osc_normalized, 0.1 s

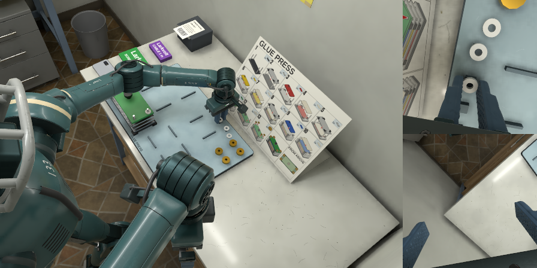R 404 -102 437, 0 0 -100, 0 100 0, 110. L 559 430 38, 0 0 -100, -87 -50 0, 19. Base. Camera 394 -297 1054, 7 54 -84, 100 -8 4

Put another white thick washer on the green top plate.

[0.000, 0.000, 0.000, 0.000, 0.000, 0.000, -1.00, -0.058, -0.001, 0.042, 0.000, 0.000, 0.000, 0.77, 0.000, 0.000, 0.000]
